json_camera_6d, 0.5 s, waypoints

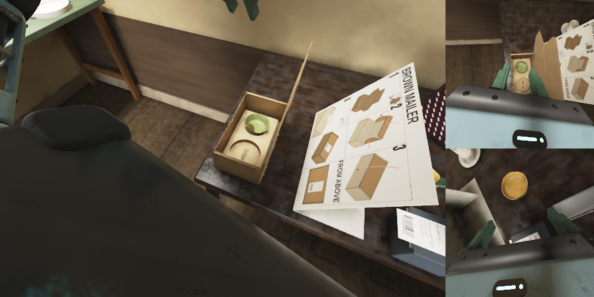R 554 116 420, 27 4 96, 76 61 -24, 110. L 38 -270 361, 38 6 92, 76 55 -34, 40. Base. Head 35 57. Camera 565, 0 -55 -84
{"right": {"position": [0.554, 0.116, 0.420], "rotation": [0.595, -0.793, -0.130, 0.758, 0.608, -0.236], "gripper": 0.110}, "left": {"position": [0.038, -0.270, 0.361], "rotation": [0.526, -0.835, -0.164, 0.763, 0.548, -0.344], "gripper": 0.040}, "base": [0.000, 0.000, 0.000], "head": [0.614, 0.993]}

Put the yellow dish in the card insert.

{"right": {"position": [0.554, 0.116, 0.420], "rotation": [0.589, -0.798, -0.130, 0.763, 0.601, -0.237], "gripper": 0.110}, "left": {"position": [0.038, -0.269, 0.362], "rotation": [0.525, -0.837, -0.151, 0.769, 0.543, -0.338], "gripper": 0.040}, "base": [0.012, -0.019, 0.057], "head": [0.614, 0.993]}
